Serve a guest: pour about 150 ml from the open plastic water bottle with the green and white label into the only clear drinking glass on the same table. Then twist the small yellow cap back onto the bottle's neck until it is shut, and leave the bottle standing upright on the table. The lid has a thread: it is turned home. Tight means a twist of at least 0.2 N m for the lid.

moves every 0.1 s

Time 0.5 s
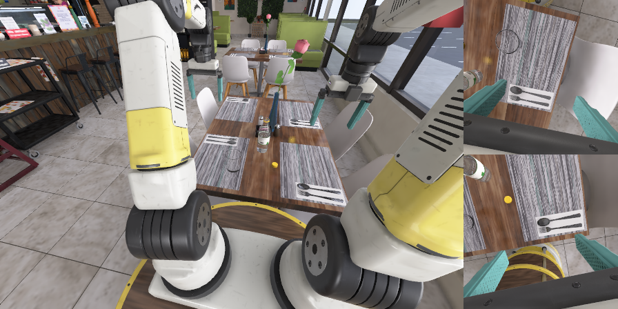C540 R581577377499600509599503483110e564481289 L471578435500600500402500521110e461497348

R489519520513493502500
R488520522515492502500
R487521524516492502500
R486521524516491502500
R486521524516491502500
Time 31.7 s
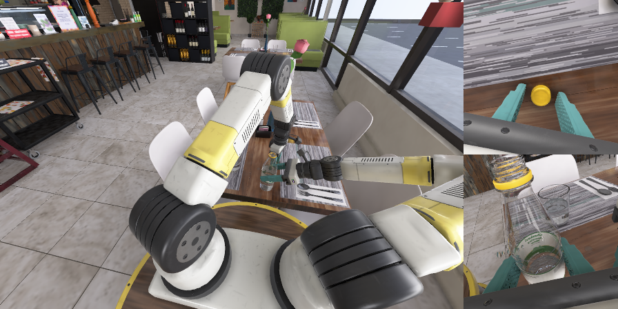C542 R532647380418547534538500592059e638569301 L555667412500600500443500418050e518538360

hold
hold
hold
hold
hold
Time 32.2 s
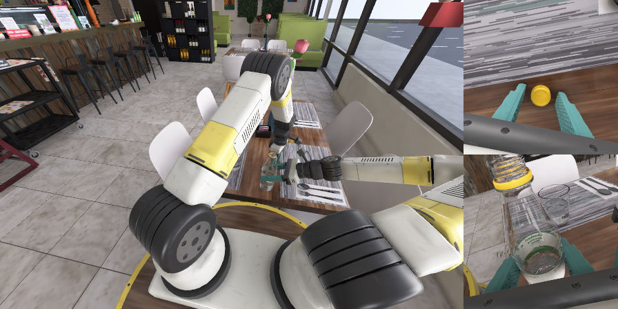C542 R532647380418547534538500592059e638569302 L555667412500600500443500418050e518538360

hold
hold
hold
hold
L499499499500500500460
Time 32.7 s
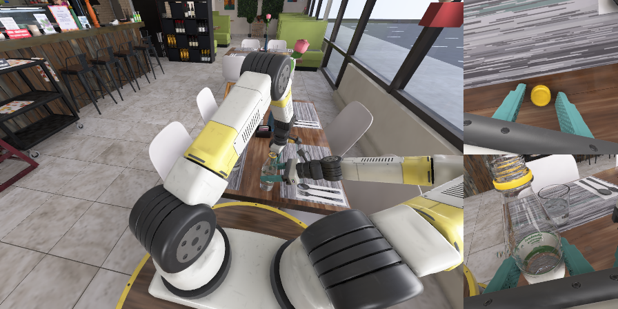C542 R532647380418547534538500592059e638569302 L555667412500600500443500418050e518538360

L499499499500500500460
L499499500500500500460
hold
L499499499500500500464
hold
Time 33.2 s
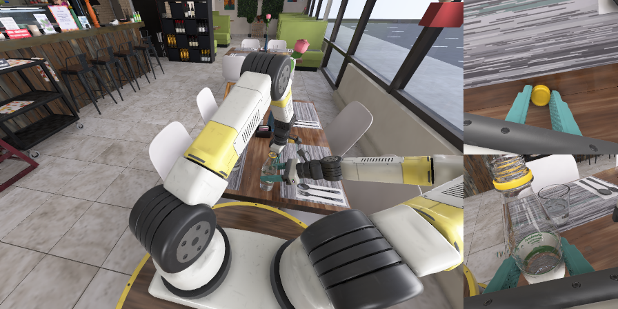C542 R532647380418547534538500592059e638569302 L555667412500600500443500418030e518538360

hold
L499494500
L499484500
L499473499
L499465499e491482494
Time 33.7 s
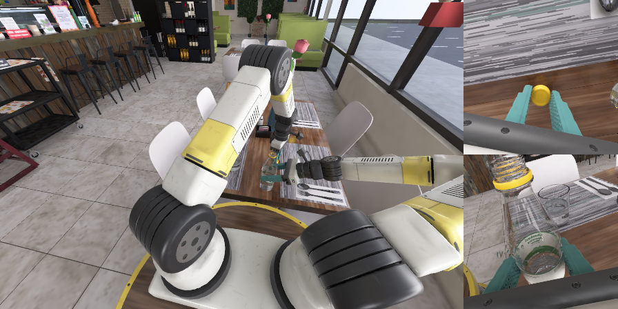C542 R532647379418547534538500592059e638569302 L555659412500600500443500418030e517533358

L499458499500499500500
L498453498500498500500
L498451497500496500500
L498451496500494500500
L497451495500492500500
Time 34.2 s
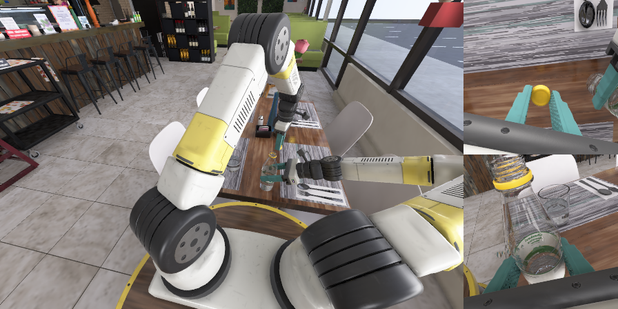C542 R532647380418547534538500592059e638569302 L554633411500600500450501414030e511519350

L496452493499489500500
L495452491499488500500
L495452490500487501500
L491457483500485501500
L487465473500483500500
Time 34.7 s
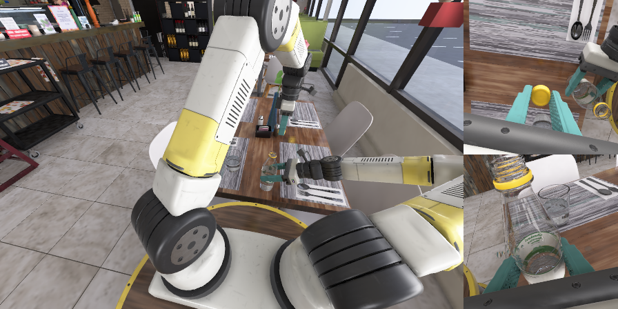C542 R532647380418547534538500592059e638569302 L551608404500600500474500403030e506506339

L483477464500482500500
L480488458500482500500
L480495458499483500500
L482498462499486500500
L484500467500488500500
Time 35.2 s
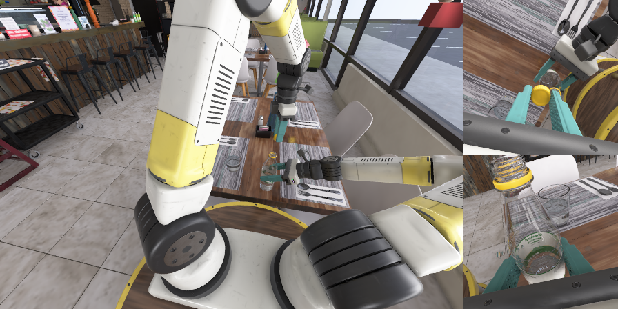C542 R532647380418547534538500592059e638569302 L541603384500600500505500400030e496494322

L486500472500489501500
L490503481499493501500
L496507492
L499508498
L499507499
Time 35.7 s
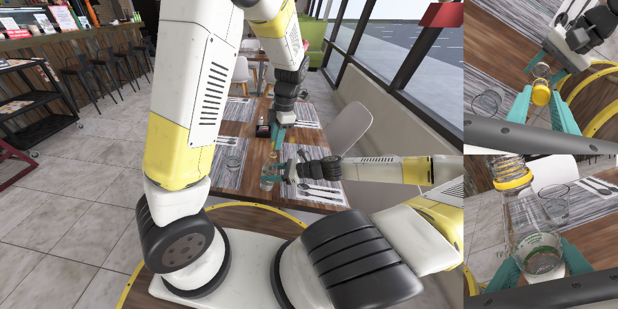C542 R532647380418547534538500592059e638569302 L539606377499600500513500401030e493491318

hold
hold
hold
hold
hold
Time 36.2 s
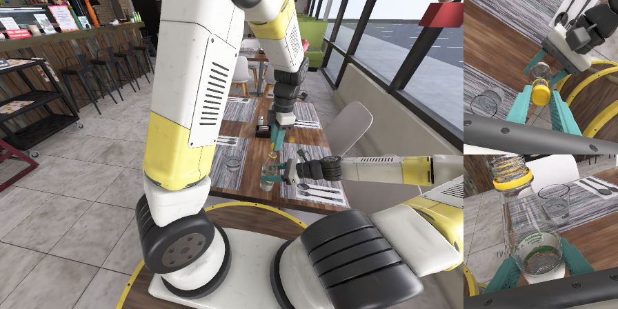C542 R532647380418547534538500592059e638569302 L539607377500600500513500401030e493491318

hold
hold
hold
hold
hold
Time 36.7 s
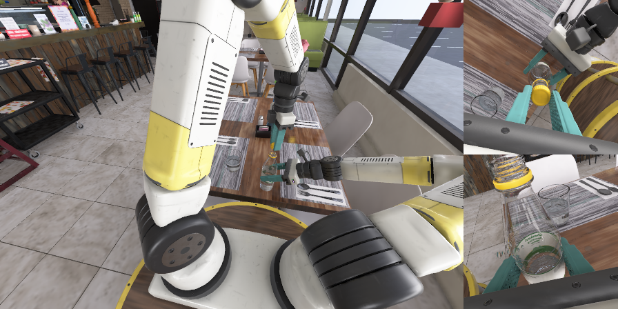C542 R532647380418547534538500592059e638569302 L539607377500600500513500401030e493491318

hold
hold
hold
hold
hold
